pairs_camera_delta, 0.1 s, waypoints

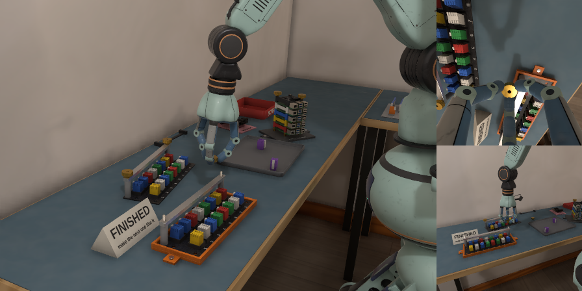R -13 24 1029, -13 94 33, 74 31 -60, 19, tips 0 -17 146, 16 9 146, -14 9 147. Base. Camera 465, 5 -94 -34

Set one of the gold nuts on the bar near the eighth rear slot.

position x=+22 y=+11 z=-17 rotation rx=-0.1 ry=+0.1 rz=-0.2 grip=-15 thumb thumb_x=+0 thumb_y=+8 thumb_z=-3 index index_x=-11 index_y=-6 index_z=-6 middle middle_x=+11 middle_y=-6 middle_z=-6 | base forward=+0 left=+0 turn_left=+0.0
